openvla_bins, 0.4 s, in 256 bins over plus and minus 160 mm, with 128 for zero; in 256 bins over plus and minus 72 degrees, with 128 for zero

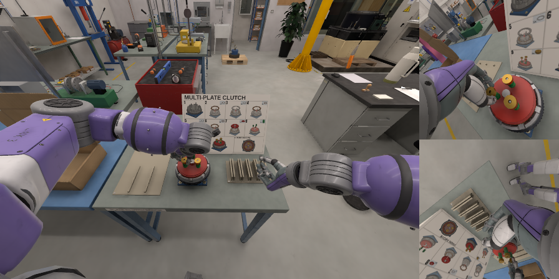R 185 91 500, -38 -38 85, -3 92 40, 14, tips 14 23 124, 24 50 125, 7 52 125, -10 43 56. L -102 81 562, -1 71 70, 77 45 -45, 21, tips 15 -28 125, 24 -64 126, 6 -64 126, -10 -40 66. Base. Head 14 45. Camera 1437, 0 -71 -70

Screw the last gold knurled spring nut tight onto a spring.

128 128 128 128 128 128 36 128 128 128 128 128 128 128 128 128 128 128 128 128 128 129 128 164 163 9 130 115 124 127 134 126 128 131 125 128 128 125 128 128 128 128 128
